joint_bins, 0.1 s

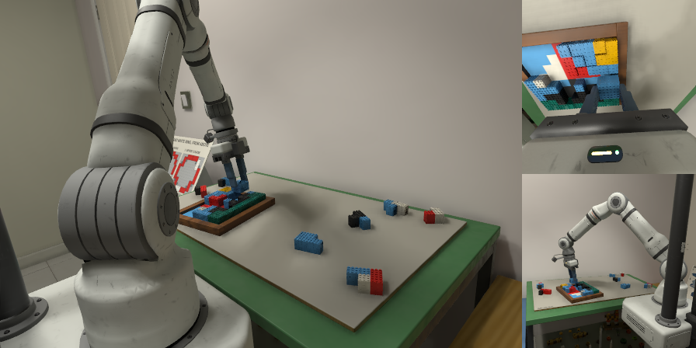R joints -42 39 91 -12 57 130, 502 350 79, 4 -21 -98, 99 17 0, 37. Torso joints 553. Base. Camera -61 -403 363, 63 73 -27, 74 -67 -8

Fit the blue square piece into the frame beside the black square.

128 128 128 128 127 128 63 128 128 128 128
